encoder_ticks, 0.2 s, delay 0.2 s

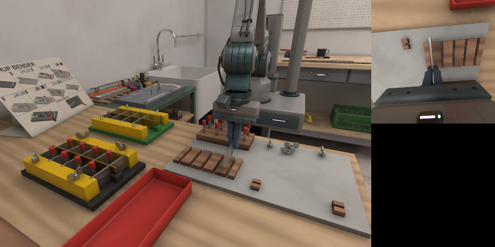R joints -1 29 5 111 -4 40 9, 531 42 84, 0 0 -100, -1 -100 0, 3. Torso joints 503. Base. Camera 1043 167 371, -81 -43 -40, -46 89 -3
2039,2376,2110,3308,2002,2507,2153,3,503,0,0,2048

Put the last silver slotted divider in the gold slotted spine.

2141,2289,2103,3340,2021,2561,2033,0,503,0,0,2048
